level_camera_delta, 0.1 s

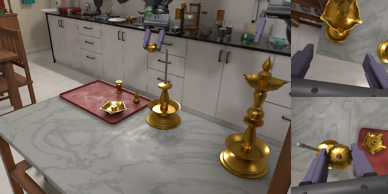R 28 227 894, -21 81 -55, -93 0 37, 44. L 380 156 679, -24 91 -34, -81 1 59, 94. Base. Camera 524, 0 44 90, 100 -1 0

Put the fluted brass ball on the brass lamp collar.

R525462472500487500490 L499500500500500500500 B500500500
